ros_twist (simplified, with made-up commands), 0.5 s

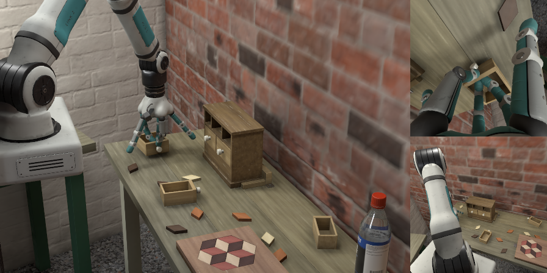R 443 353 781, 1 0 -100, -14 99 0, 5, tips 0 -10 146, 100 -33 140, 6 9 146, -6 9 146, -104 -34 137. Base. Camera 19 -1410 1579, 29 87 -40, 95 -31 0

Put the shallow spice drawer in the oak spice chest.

twist: {linear: {x: 0.006, y: -0.105, z: 0.120}, angular: {x: 0.01, y: -0.02, z: -1.06}}
gripper: {position: 0.006}
thumb: {thumb_x: 0.000, thumb_y: 0.000, thumb_z: 0.000}
index: {index_x: -0.003, index_y: 0.000, index_z: 0.001}
middle: {middle_x: 0.000, middle_y: 0.000, middle_z: 0.000}
ring: {ring_x: 0.000, ring_y: 0.000, ring_z: 0.000}
little: {little_x: 0.003, little_y: 0.001, little_z: 0.002}
cmd_vel: {linear: {x: 0.000, y: 0.000}, angular: {z: 0.000}}
